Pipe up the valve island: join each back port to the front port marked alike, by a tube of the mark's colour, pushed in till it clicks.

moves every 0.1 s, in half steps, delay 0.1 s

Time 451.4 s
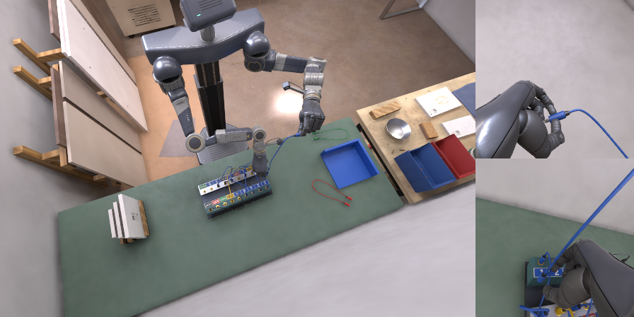C570 R540784336523597490489493401015t515526624i515568626m506544574r490540566l478539559e451739358 L558678336480556420506583556001t518466606i518444608m507454562r490457555l478458551e596715450

R512498500
R507498499
R502500501
hold
hold
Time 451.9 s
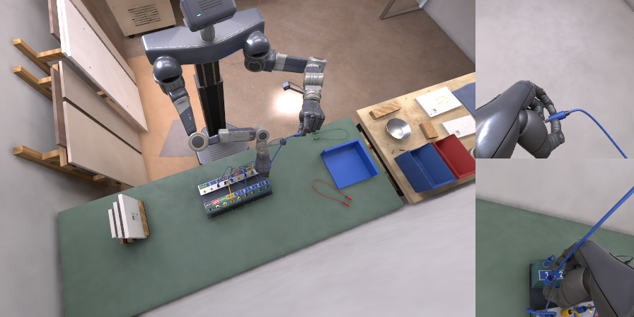C570 R543784336523597490489493401015t515526624i515568626m506544574r490540566l478539559e454739359 L558678336480556420506583556001t518466606i518444608m507454562r490457555l478458551e596715450

hold
hold
Rt500505500i500494500
R497500501
Rt500505500i500494500
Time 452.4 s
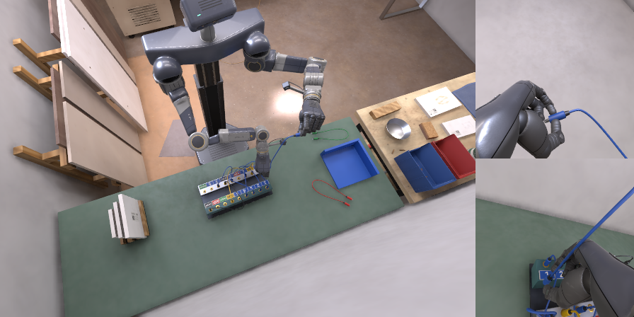C570 R543784336523597490489493401010t515529624i515564626m506544574r490540566l478539559e454739359 L558678336480556420506583556001t518466606i518444608m507454562r490457555l478458551e596715450

Rt500504500i501493500
Rt500504500i501494500
Rt500504500
Rt500504500
Rt500501500i500498500
